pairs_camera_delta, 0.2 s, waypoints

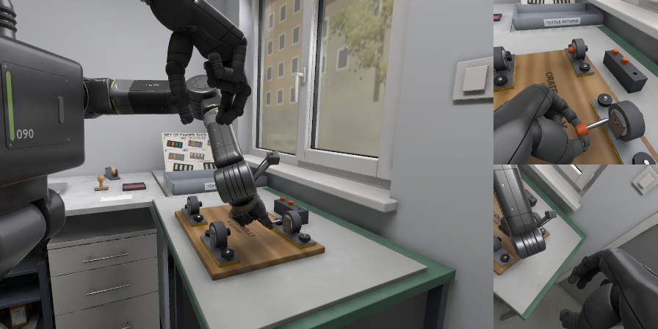R -52 -66 337, -2 99 15, 81 -8 58, 37, tips 15 21 124, 24 72 125, 6 73 125, -10 40 66, -22 39 59. L 49 155 682, 54 75 38, 43 14 -89, 5, tips 18 -33 124, 16 -60 125, 7 -45 62, -10 -43 56, -22 -42 50. Base. Camera 335, 2 -99 -15

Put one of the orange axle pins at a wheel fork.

R: rotation rx=-0.1 ry=+0.0 rz=+0.0 grip=-1 thumb thumb_x=+0 thumb_y=+0 thumb_z=+0 index index_x=+0 index_y=+0 index_z=+0 middle middle_x=+0 middle_y=-1 middle_z=+0 ring ring_x=+0 ring_y=+0 ring_z=+0 little little_x=+0 little_y=+0 little_z=+0 | L: position x=+1 y=+1 z=+0 rotation rx=+0.2 ry=+2.4 rz=+0.6 grip=-5 thumb thumb_x=+0 thumb_y=-13 thumb_z=-3 index index_x=+2 index_y=+14 index_z=-4 middle middle_x=+0 middle_y=+0 middle_z=+0 ring ring_x=+0 ring_y=+1 ring_z=+0 little little_x=+0 little_y=+0 little_z=+0 | base forward=+0 left=+0 turn_left=+0.0
